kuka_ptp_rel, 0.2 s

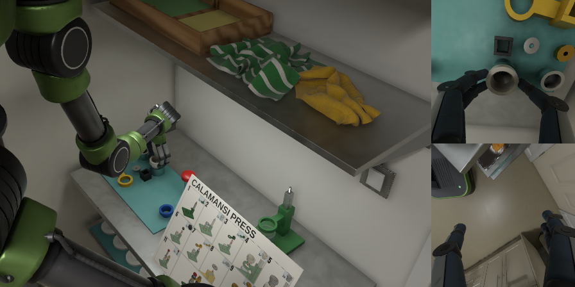R joints 0 39 36 0 -116 0, 601 -219 114, 0 0 -100, 100 0 0, 126, tips 0 -75 146, 12 74 147, -12 74 147. L joints 64 13 71 -38 -67 -108, 245 688 70, 0 0 -100, -58 82 0, 47, tips 0 32 145, 12 -32 147, -12 -32 146. Torso joints 835. Base. Camera 330 -596 1088, 8 80 -59, 100 -7 4

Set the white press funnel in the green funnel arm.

L: PTP_REL {A1 0.00, A2 -0.45, A3 3.49, A4 0.68, A5 -2.44, A6 -1.96}
L: GRIP(31.7)
